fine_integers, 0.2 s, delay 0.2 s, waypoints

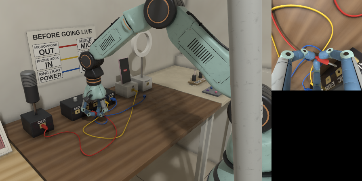R 525 124 37, -1 -1 -100, 100 8 -1, 11, tips 0 -13 131, 13 7 131, -12 7 131. Base. Camera -166 620 493, 63 -68 -38, -73 -68 0
52459,12412,3663,-21300,-23043,193,1132,0,-1289,13136,1282,694,13114,-1159,695,13125,0,0,0

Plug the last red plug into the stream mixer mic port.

53456,12381,3363,-21003,-23327,57,0,0,-769,12779,287,194,12470,-282,154,12546,-6,4,0
